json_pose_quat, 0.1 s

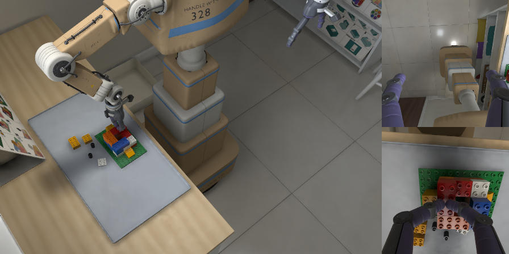R 56 -417 84, -1 0 -100, 100 3 -1, 0, tips 0 -8 142, 0 8 144. L 383 144 537, 0 0 -100, 0 -100 0, 126, tips 0 75 146, 0 -74 147. Base. Camera 878 -799 1458, -39 38 -84, 62 78 6
{"right": {"position": [0.056, -0.417, 0.084], "rotation": [0.003, -0.697, -0.718, 0.002], "gripper": 0.000, "thumb": [0.000, -0.008, 0.142], "index": [0.000, 0.008, 0.144]}, "left": {"position": [0.383, 0.144, 0.537], "rotation": [0.000, 1.000, 0.000, -0.001], "gripper": 0.126, "thumb": [0.000, 0.075, 0.146], "index": [0.000, -0.074, 0.147]}, "base": [0.000, 0.000, 0.000]}

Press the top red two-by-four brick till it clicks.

{"right": {"position": [0.058, -0.418, 0.090], "rotation": [0.001, -0.697, -0.717, -0.001], "gripper": 0.050, "thumb": [0.000, -0.039, 0.147], "index": [0.000, 0.038, 0.147]}, "left": {"position": [0.384, 0.142, 0.538]}}
